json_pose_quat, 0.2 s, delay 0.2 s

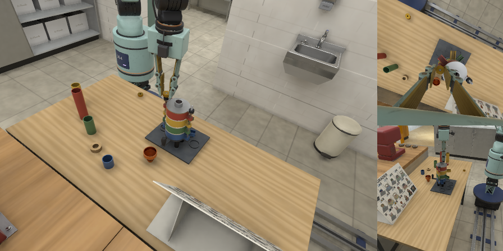R 558 707 274, 0 0 -100, -29 96 0, 29. Base. Camera 1126 1112 774, -64 -32 -70, -54 83 11
{"arm": {"position": [0.558, 0.707, 0.274], "rotation": [0.002, 0.145, -0.989, 0.000], "gripper": 0.029}, "base": [0.000, 0.000, 0.000]}

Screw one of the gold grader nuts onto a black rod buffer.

{"arm": {"position": [0.559, 0.707, 0.272], "rotation": [0.003, -0.178, -0.984, -0.001], "gripper": 0.018}}
